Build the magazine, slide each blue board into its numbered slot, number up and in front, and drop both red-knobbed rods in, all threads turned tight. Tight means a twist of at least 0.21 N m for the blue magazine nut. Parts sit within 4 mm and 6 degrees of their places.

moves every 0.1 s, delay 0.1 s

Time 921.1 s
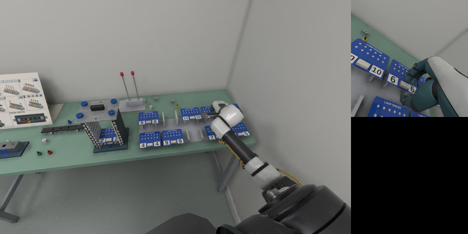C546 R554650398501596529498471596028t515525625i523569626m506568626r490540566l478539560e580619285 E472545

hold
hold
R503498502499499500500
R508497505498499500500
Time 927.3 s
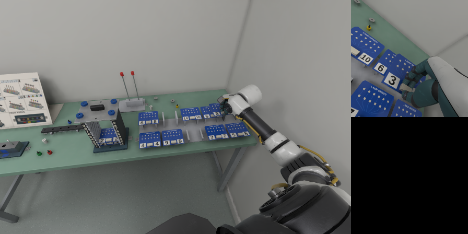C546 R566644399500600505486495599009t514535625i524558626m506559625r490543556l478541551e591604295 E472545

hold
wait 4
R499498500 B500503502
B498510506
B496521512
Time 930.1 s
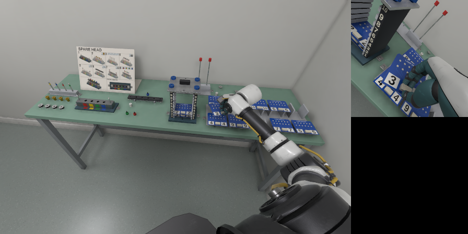C546 R566644399500600505486495599009t514535625i524558626m506559625r490543556l478541551e591604295 E472545

hold
hold
hold
R494499496t502516495m499492496
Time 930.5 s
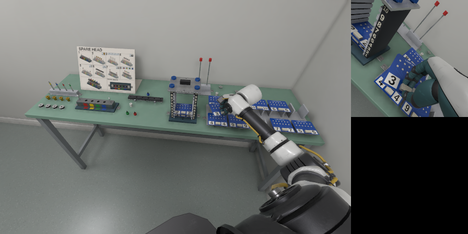C546 R566644399499600505486495599009t514535625i524558626m506559625r490543556l478541551e591604295 E472545

R488501493500501500500
R477505487500502500500
R467508482500503500500
R458511478500504500500
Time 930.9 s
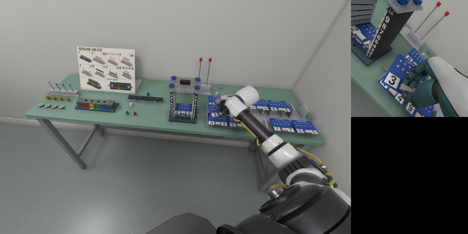C546 R560645396499600505488495599009t514534625i523558626m506558625r490543556l478541551e587609292 E472545

R452512477500505500500
R448513477500506500500
R448512479500506500500
R447512482500507500500
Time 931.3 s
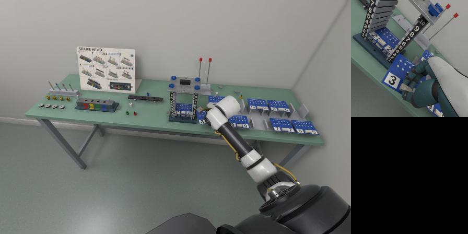C546 R542651387500600505495495600009t514534625i523558626m505558625r490543556l478541551e569624287 E472545

R447512485500508500500
R447513490500509500500
R449512495500508499500
R458510503500506499500
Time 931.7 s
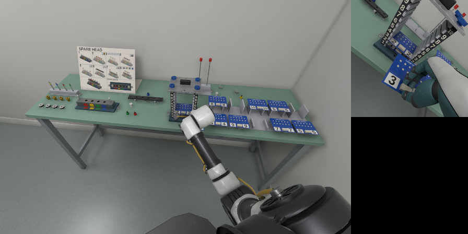C545 R521656382500600505506495600009t514534625i523558626m505558625r490543556l478541551e542631282 E472545

R469507510500505500500
R485503518
R496499523
R502497522
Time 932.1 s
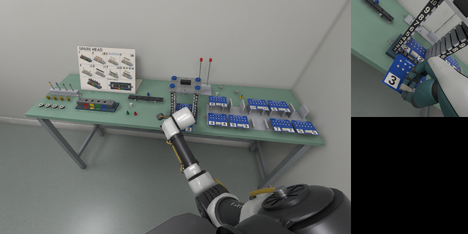C545 R511659387501600505512495599009t514534625i523558626m505558625r490543556l478541551e532629287 E472545

R502497515
R501498507
R500498502
hold
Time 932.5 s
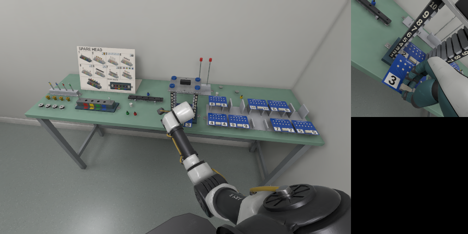C546 R512659393501600505512495599009t514534625i523558626m505558625r490543556l478541551e532627291 E472545

hold
hold
R500498502
R501498506501500501500
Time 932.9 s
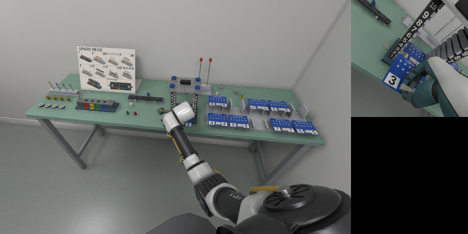C546 R512659394500600505512495599009t514534625i523558626m505558625r490543556l478541551e532627291 E472545

R501498509
R501498511
R501498513
R502499515501500499500t501516495
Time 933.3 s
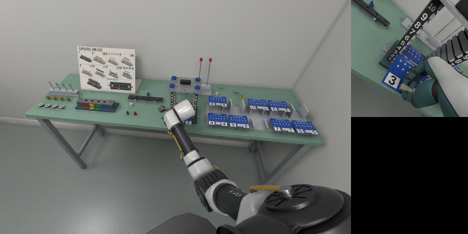C546 R512659398500600505512495599009t514534625i523558626m505558625r490543556l478541551e532625295 E472545

R502499518502500499500
R502499520503500500500
R502499518503500500500
R502499513
